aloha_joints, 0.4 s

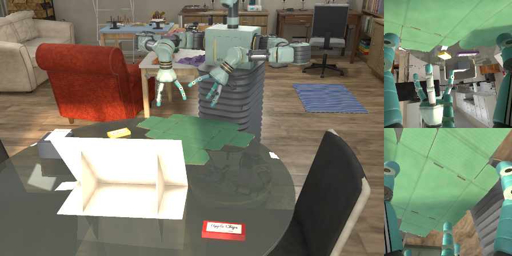R joints 98 28 -92 87 133 -113 -83, 545 -138 158, 0 0 -100, -100 1 0, 142, tips 0 -82 147, 71 41 147, -71 41 147. L joints 99 40 -97 125 84 -61 -9, 497 35 180, 42 -51 -75, 55 80 -24, 142, tips 0 82 147, 71 -41 147, -71 -41 147. Torso joints 264. Base. Camera 2006 712 762, -82 -40 -41, -44 90 -2
[1.724, 0.700, -1.691, 2.179, 1.459, -1.062, -0.150, 1.00, 0.000, 0.082, 0.147, 0.071, -0.041, 0.147, -0.071, -0.041, 0.147, 1.705, 0.489, -1.600, 1.526, 2.330, -1.965, -1.450, 1.00, 0.000, -0.082, 0.147, 0.071, 0.041, 0.147, -0.071, 0.041, 0.147, 0.264, 0.000, 0.000, 0.000]

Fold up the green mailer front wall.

[1.770, 0.656, -1.683, 2.228, 1.869, -1.405, -0.020, 1.00, 0.000, 0.082, 0.147, 0.071, -0.041, 0.147, -0.071, -0.041, 0.147, 1.705, 0.488, -1.600, 1.526, 2.329, -1.965, -1.450, 1.00, 0.000, -0.082, 0.147, 0.071, 0.041, 0.147, -0.071, 0.041, 0.147, 0.264, 0.000, 0.000, 0.000]
